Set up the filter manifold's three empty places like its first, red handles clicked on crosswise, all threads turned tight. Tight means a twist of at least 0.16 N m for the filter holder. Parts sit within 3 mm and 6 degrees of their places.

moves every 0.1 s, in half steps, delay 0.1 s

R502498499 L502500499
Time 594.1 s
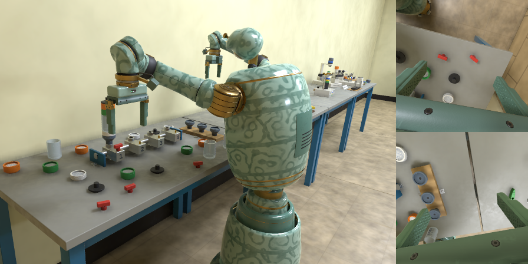C518 R524562705500600500558500581110e589536692 L455572467500600500442500419110e454533538

R502494499 L502494499
R503480498e504480495 L503482498e505486497
R503462498501500502500e505462489 L503466498501500502500e512470496
R505446497e504448485 L505452497e517458496
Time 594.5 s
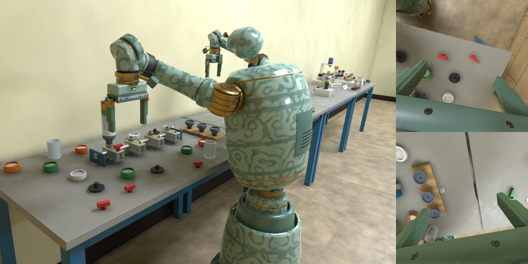C518 R524556705499600501559500581110e590532691 L455567467499600501442500419110e455530538

R505442497e500442483 L503444498e518452495
R500444500e497440482 L500444500e518452497
R498450501e497446485 L498448501e516454499
R500454500e498450487 L500454500e516458499
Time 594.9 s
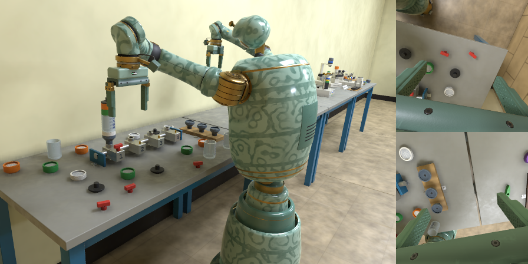C518 R524546705500600501558500581110e589520688 L455557467499600501442500419110e459520537

R502454499e500450486 L502454499e514458500
R500462500e499458488 L502462499e512466499
R498464501e496458488 L500464500e512468499
R498468501e498460490 L500466503e512472499
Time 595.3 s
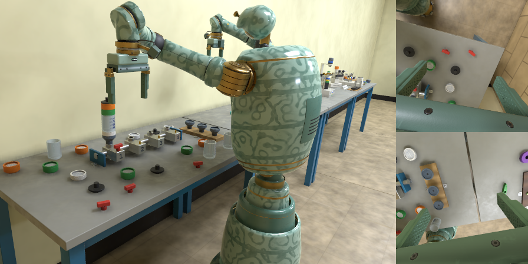C518 R524538705500600501558500581110e589510685 L455548467499600501442500419110e462512537

R500478500e497468492 L500474503e508482501
R500492500500500500500 L498490501499500498500e505490504
Le500502500
hold
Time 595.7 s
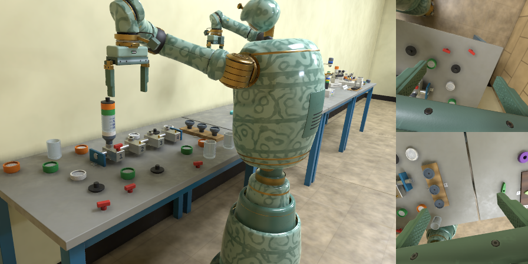C518 R524535705500600501558500581110e589506684 L455546467500600500442500419110e463510537

hold
R502496499500500500500
hold
L502498496
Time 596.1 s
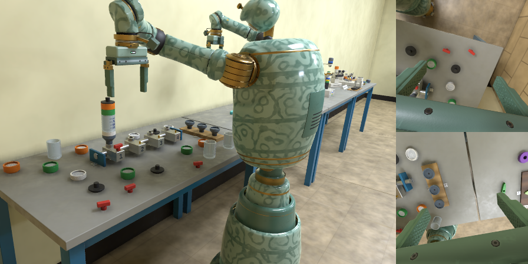C518 R524535705500600500558500581110e588506684 L455545467500600500442500419110e463510537

L504496492498496501500
L507494485494492502500
L510492479491488501500
L513488469488484501500
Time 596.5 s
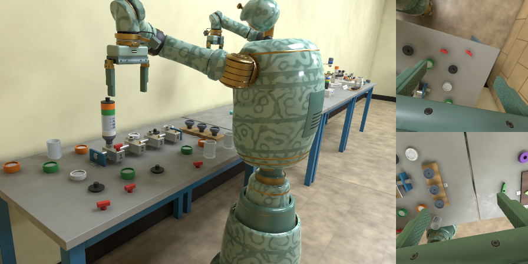C518 R524535705500600500558500581110e589506684 L456544464499600495447496415110e462512536

L515484463484480501500e488530479
L517480459480478502500e486542476
L521474456476476504500e486546473
L523468452472474505500e487546468
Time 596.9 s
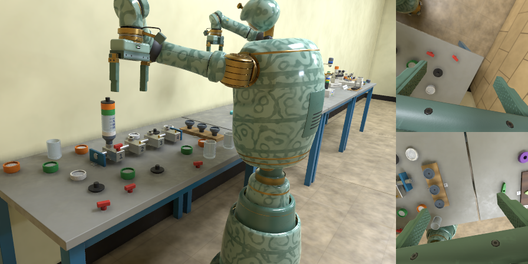C518 R524535705500600500558500581110e589506684 L459540456499598482460484410110e459519531

L526458450467472506500e488548462
L526450450463472506500e489556456
L524440454459472507500e492558450
L522430458454474508500e495560447
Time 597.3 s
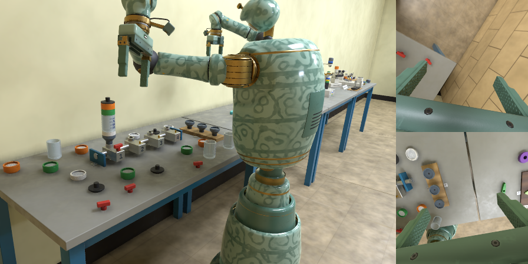C518 R524535705500600500558500581110e589506684 L465530447501590457480458411110e457530522

L519420467447476508500e500560444
L514410478442478508500e505562441
L504402492438482509500e509562433
L492398510432488508500e515560426
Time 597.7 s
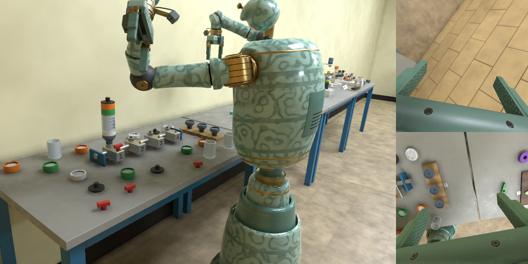C518 R524535705500600500558500581110e589506684 L467512442505566425497426433110e458542510

L479400529429494506500e519558423
L465404551425502504500e526552418
L450416572421510499500e533544414
L435436592419516493500e539536412
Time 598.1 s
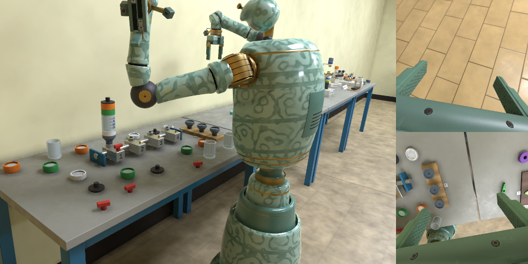C518 R524535705500600500558500581110e589506684 L460492452504519402499402481110e463553493

L420464609420524487500e542524410
L413494617422528476500e545512410
L416518614422524462500e548500411
L433528603417514448500e550486414
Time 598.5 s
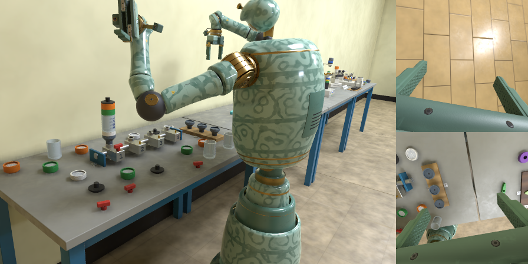C518 R524535705500600500558500581110e589506684 L441490479483457411480413546110e472556475

L447524595409502436500e549472417
L453520601400492431500e543458426
L455524617389484436500e537446438
L469522634381474456500e527442452
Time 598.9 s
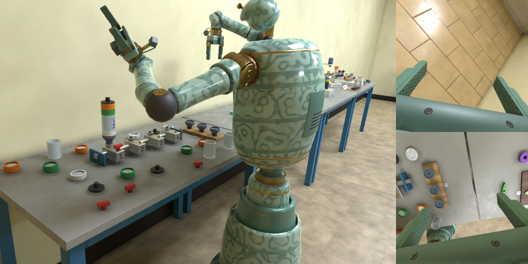C518 R524535705500600500558500581110e588506684 L432495498461423449450471582110e481549460

L496510644375464489500e517448469
L525508651372454523500e509458482
L538532659369450547500e503466491
L536574660368446563500e503470491
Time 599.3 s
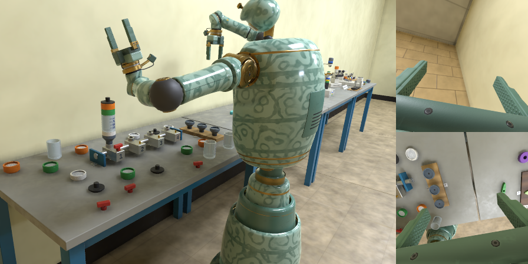C518 R524535705500600500558500581110e589506684 L436501533479406528420533550110e483541456

L526616650368446573500e503474493
L520626616384456581500e503470493
L524584569416478583500
L541520530449502577500
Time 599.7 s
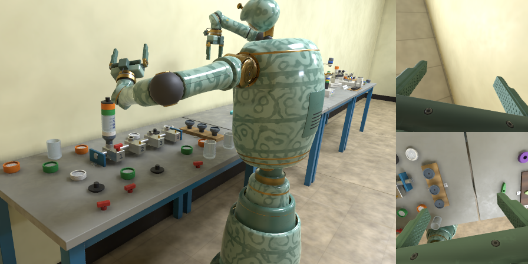C518 R524535705500600501558500581110e589506684 L440521553504439579401507510110e483537455

L555478508469520568500
L559468498474528560500e493486505
L556484493471528557500e493486505
L552508491468524556500
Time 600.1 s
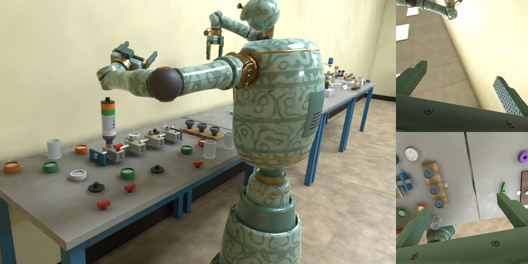C518 R524535705500600500558500581110e589506684 L452517553540467586410467529110e482534456

L549536490467522557500
L548558488465522558500
L543574482464522560500e495492503
L534582476462524558500e496486501
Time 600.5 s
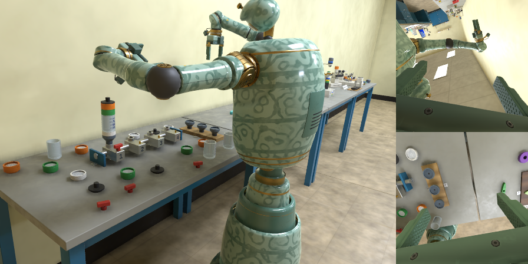C518 R524535705500600500558500581110e589506684 L462530550559515579440443556110e481533457

L523582467463524555500
L510578462463522552500
L496574456463518548500
L487564453463514545500
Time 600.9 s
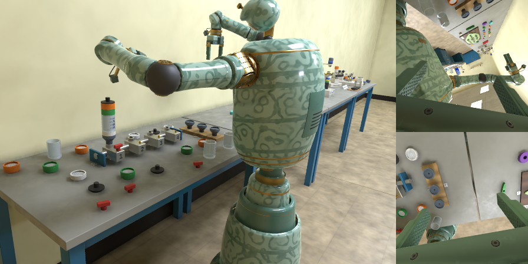C518 R524535705500600500558500581110e589506684 L463544543558550564467443575110e481531457

Re499500498 L478556452463512541500e498490501
L473546451463510538500
L470536450465508537500
L467530450467506533500
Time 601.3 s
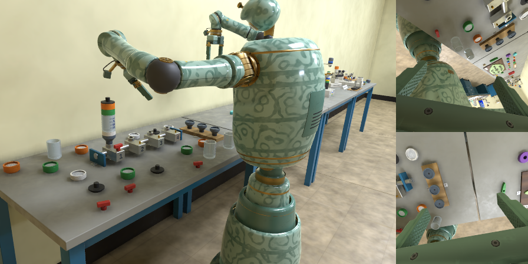C518 R524535705500600500558500581110e589506684 L458555533544579543487458590110e481530457

L464522452468502532500
L465516454471500528500
L467510457472498527500
L469506458476498524500
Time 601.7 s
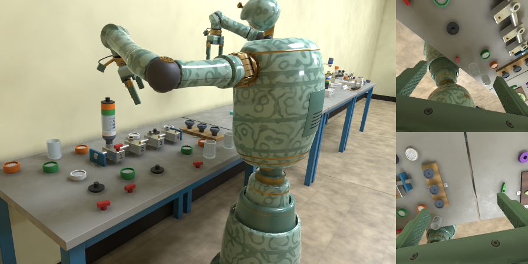C518 R524535705500600500558500581110e589506684 L450558522524594523495478597110e481529457

L469502463476498522500
L473500465479496519500e498496501
L477496470483496517500e499496498
L479494473484496516500
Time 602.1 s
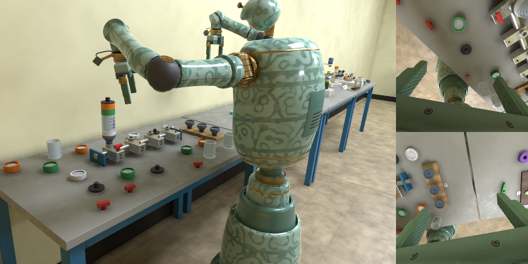C518 R524535705500600500558500581110e589506684 L445558516512599511494490599110e481528457

L481494477488496514500
L483494480489496512500
L487494482490496510500
L491494487493496507500
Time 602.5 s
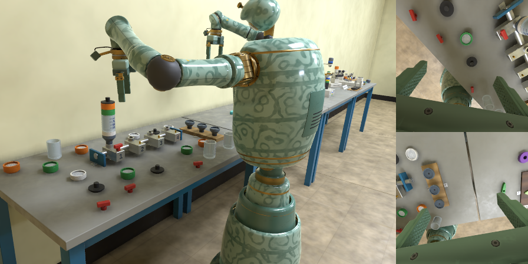C518 R524535705500600500558500581110e589506684 L441557511502600502491498600110e481528457

L493496490495498506500
L495498493
L499498496498498501500
hold
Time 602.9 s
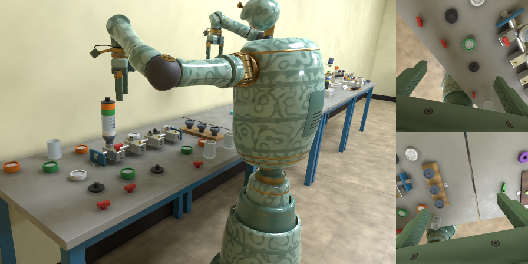C518 R524535705500600500558500581110e589506684 L440557510500600500490500600110e481528457

hold
L500500500
hold
R514500495500494500500 L500510490500500500483
R543504482500482500500 L499534467498494501500
R576512466500470500500 L496562442498488501476
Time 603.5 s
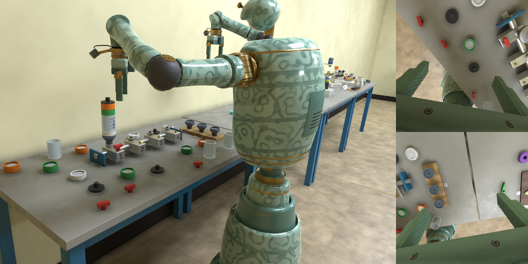C518 R527536704500600501554499584110e593506685 L439560507500600500489500599093e484527455

R599520453500458500500 L496582425500484500500
R608528449499452498500 L494594419501482502477
R609538451497450500500 L493600417501482502500
R608544452497450500500 L493600420500482503491e538492478
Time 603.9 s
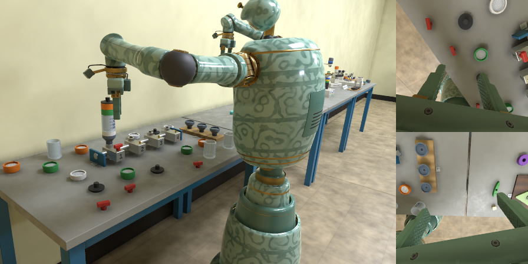C518 R546541695500600501529499596110e616513687 L438576493500600500478500598045e495522447

R608550452499450498500 L493600420498482501500e524502486
R605554451499452498500 L492602422498484501500
R601556452499452498500 L493604424500484503500
R590556457499456498500 L493606427500482503500
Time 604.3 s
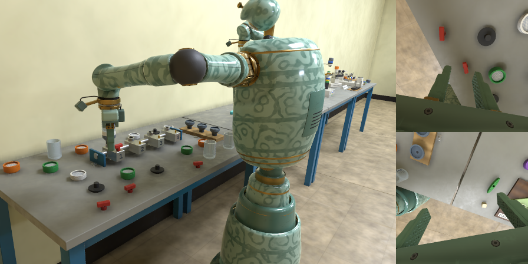C518 R567551686499600501494499600110e639522682 L437598477500600500466500594036e498522445

R570546468499464498500 L492606430500482500500
R548534478499476498500 L492600440500484500500
R524516488499488498500 L496584459498488501500
R508504497499496498500 L498558477498492501500
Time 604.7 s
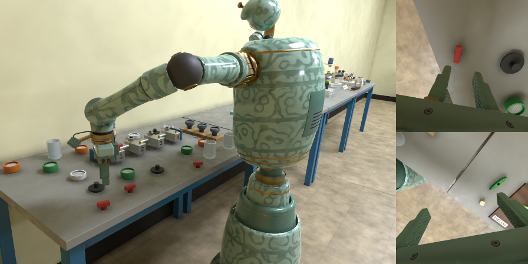C518 R580560680499600501472499596110e650528676 L436620463501600500454500589036e493527447

L499528491
R500500500
hold
hold
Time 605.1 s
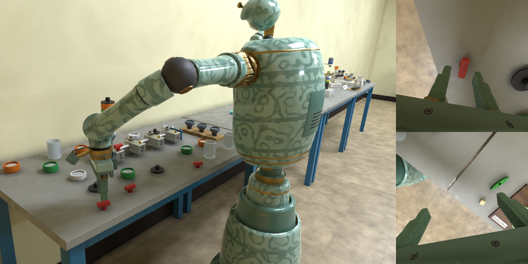C518 R581560680500600500471500596110e649528677 L435625461500600500452500588036e492528448

hold
L501516504
L502530506501502502500
L501536504
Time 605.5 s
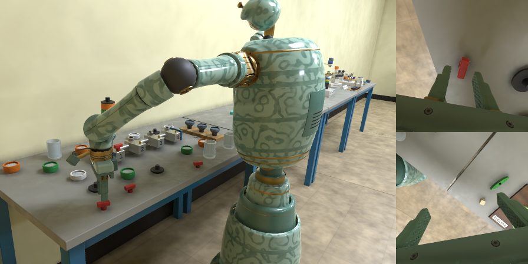C518 R580560680500600500471500596110e649528677 L435629462500600500453500588036e491529449

L500532500
L500522500
L500510500
L500504500
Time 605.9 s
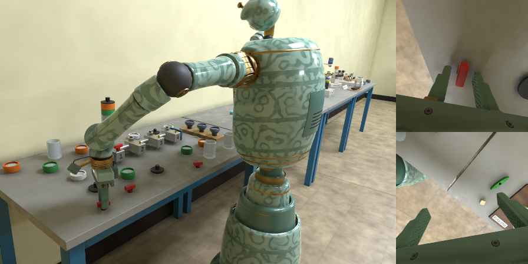C518 R580560680500600500471500596110e649528677 L435633462500600500453500588036e489531450

hold
hold
L500498500500500500472
hold
hold
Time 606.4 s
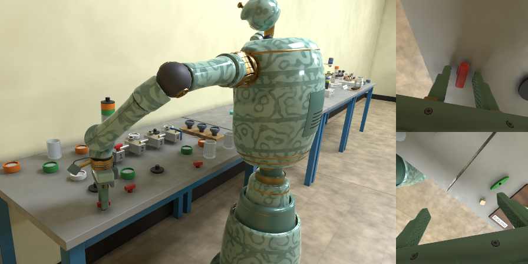C518 R580560680500600500471500596110e649528677 L435634462500600500453500588022e489531451

hold
hold
L502500499500500500495
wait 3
L501466516500498500500
L502434538500494500500
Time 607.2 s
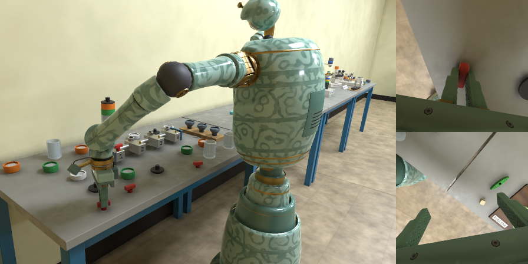C518 R580560679500600500471500596110e649528677 L435631463500600500453500588013e489530450

L505420570500490500500
L507428598499488498500
L507438615499488498500
L509448621500488500500
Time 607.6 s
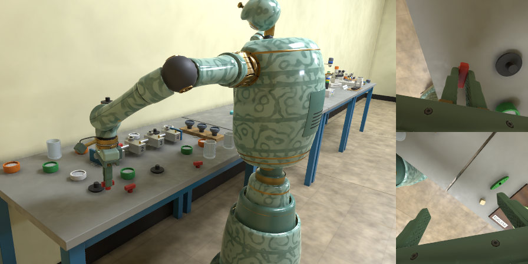C518 R580560680500600500471500596110e649528677 L436616481499600499446500584013e491527449

L509458625502486499500
L510466627502486499500
L510472630502486499500
L510476630500488500500
